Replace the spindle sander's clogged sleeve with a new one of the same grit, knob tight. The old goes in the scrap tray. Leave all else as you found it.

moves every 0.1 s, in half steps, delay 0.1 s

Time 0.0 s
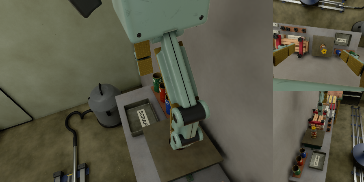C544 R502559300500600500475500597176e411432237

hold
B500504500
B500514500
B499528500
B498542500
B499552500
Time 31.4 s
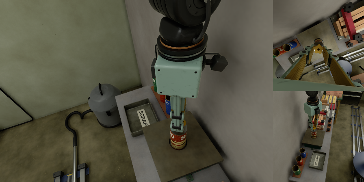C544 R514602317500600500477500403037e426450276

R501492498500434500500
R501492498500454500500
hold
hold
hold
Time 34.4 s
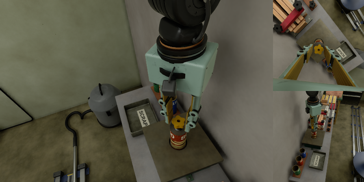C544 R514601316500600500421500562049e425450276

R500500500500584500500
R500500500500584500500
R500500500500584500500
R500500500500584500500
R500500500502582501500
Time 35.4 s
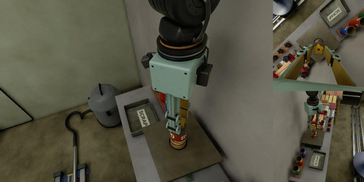C544 R514601316500600500559500581049e426450277

R500500500500584500500
R500500500500582500500
R500500500500582500500
R500500500500584500500
R500500500500584500500
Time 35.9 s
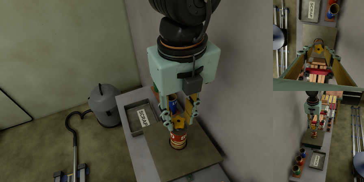C544 R514602316500600500598500518049e426450277

R500500500500584500500
R500500500500584500500
R500500500500584500500
R500500500500582500500
R500502500500576500500
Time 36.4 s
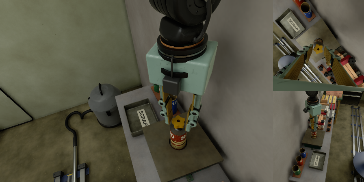C544 R515602316500600500583500444049e426450277

R500500500500564500500
R500500500500542500500
R500500500500518500500
hold
R500500500500500500483
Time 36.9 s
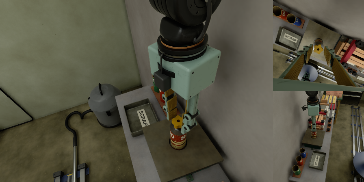C544 R515602316500600500555500416049e426450277

hold
hold
hold
hold
hold
hold
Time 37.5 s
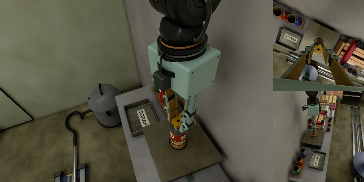C544 R514602317500600500554500416038e426450277

R501500498500486500500
R501500498500464500500
R501500498500442500500
R501500498500426500500
R501498498500418500500
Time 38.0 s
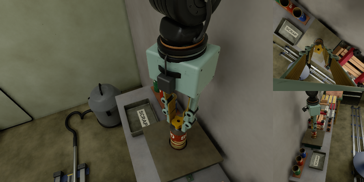C544 R514602317500600500577500436038e426450277

R501498498500416500500
R501498498500414500500
R501498498500414500500
R500498500500416500500
R500498500500416500500
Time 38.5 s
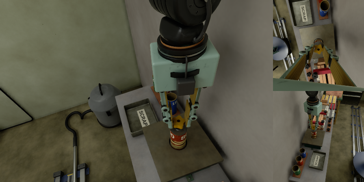C544 R514602317500600500600500507038e426450277

R500498500500414500500
R501498498500416500500
R499498497500416500500
R499498497500416500500
R498496499500416500500
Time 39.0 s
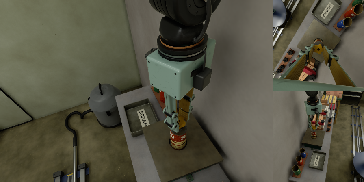C544 R515601317500600500567500575038e426450277

R498496499500418500500
R498496499500418500500
R499496497500416500500
R499496497500416500500
R499496497500416500500
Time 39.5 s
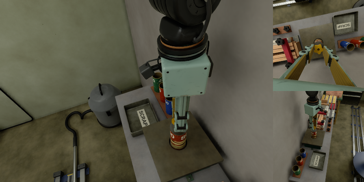C544 R515601317500600500497500600038e426450277

R499496497500416500500
R499496497500416500500
R499496497500416500500
R499496497500416500500
R499494497500416500500
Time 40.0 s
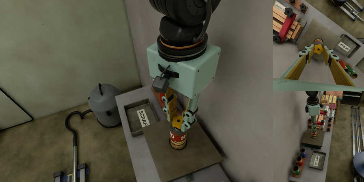C544 R515601317500600500428500570038e426450277

R499494497498416499500
R499494497498418499500
R499494497498418499500
R500494496500416500500
R500494496498416499500
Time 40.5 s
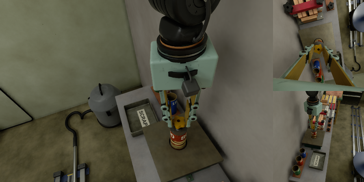C544 R514601317500600500400500501038e425450276

R500494496498416499500
R499494497498416499500
R501494498500416500500
R501494498498416499500
R502494496498416499500
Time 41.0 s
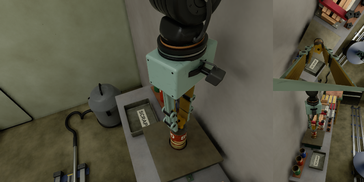C544 R514601317499600500428500431038e426450276

R502492496498418499500
R502492496500418500500
R501492498500416500500
R501492498500418500500
R501492498501430498500
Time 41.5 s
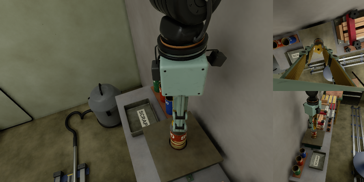C544 R514601317499600500495500400038e426450277

R501492498501448498500
R501492498500472500500
hold
hold
R501496498
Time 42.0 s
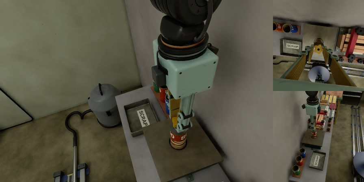C544 R514601317499600500527500404038e426450276

R501498498501500498510
R501500498
hold
R501500498500502500500
R500500500500506500500
R500500500500522500500
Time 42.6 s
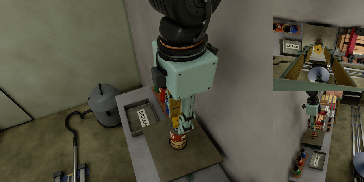C544 R515601316500600500527500404049e425450276

R500500500500542500500
R500500500500564500500
R500500500500578500500
R500500500500584500500
R500500500500584500500
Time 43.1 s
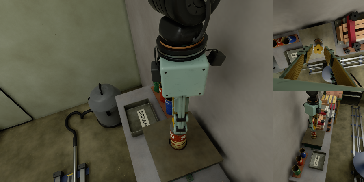C544 R515601316500600500484500401049e425450276

R500500500500584500500
R500500500500584500500
R500500500500584500500
R499500502500584500500
R500500500500584500500
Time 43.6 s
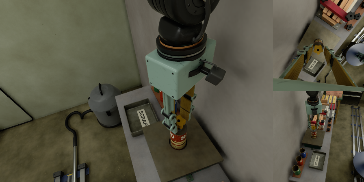C544 R514601316501600500420500441049e425450276

R500500500500582500500
R500500500500584500500
R500500500500584500500
R500500500502584501500
R500500500502584501500
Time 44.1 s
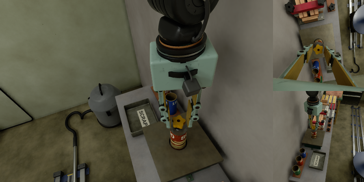C544 R514601316500600500401501513049e425450277

R500500500500584500500
R500500500500584500500
R500500500500582500500
R500500500500582500500
R500500500500584500500
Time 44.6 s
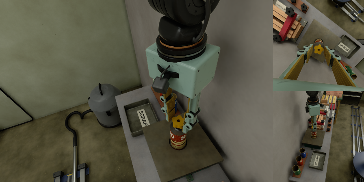C544 R514601316500600500438500578049e425450276

R500500500500582500500
R500500500500572500500
R500500500500556500500
R500500500500532500500
hold
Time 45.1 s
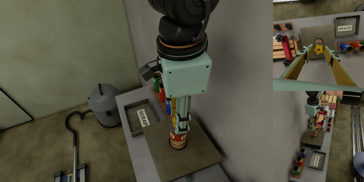C544 R514601316500600500500500600049e425450277

hold
R500500500500498500483
hold
hold
hold
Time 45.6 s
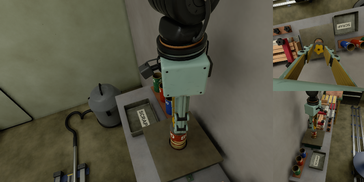C544 R514601316500600500505500600040e425450277

hold
hold
R499500497500496500500
R499500497500478500500
R499500497500458500500
